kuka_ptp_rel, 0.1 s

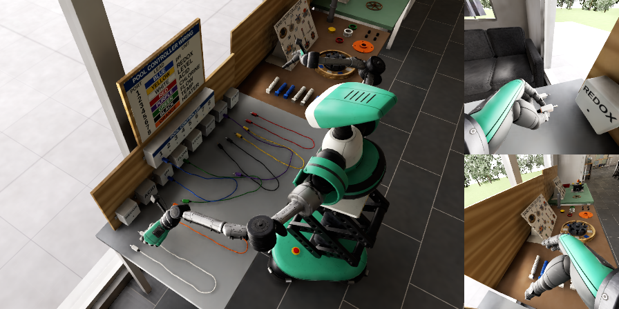R joints 149 86 -111 133 -128 103 -42, 495 -399 263, 70 1 -71, 1 -100 0, 96, tips 15 -12 123, 21 106 124, 4 106 125, -13 107 122, -28 104 102. L joints 119 78 -120 77 -132 51 -56, 602 657 47, 58 1 -82, 2 -100 0, 3, tips 16 -33 124, 16 -59 125, 7 -45 64, -10 -42 57, -22 -41 52. Torso joints 159. Base. Camera -14 975 1353, 32 -52 -79, -85 -53 0

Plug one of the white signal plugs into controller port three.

R: PTP_REL {A1 -0.02, A2 -0.06, A3 -0.01, A4 -0.03, A5 0.01, A6 -0.01, A7 0.03}
L: PTP_REL {A1 2.01, A2 1.62, A3 2.02, A4 1.58, A5 0.66, A6 2.60, A7 -3.41}
L: GRIP(0.0)
L: SET_thumb({thumb_x -0.7, thumb_y -1.6, thumb_z -0.7})
L: SET_index({index_x 0.6, index_y 1.1, index_z -0.1})
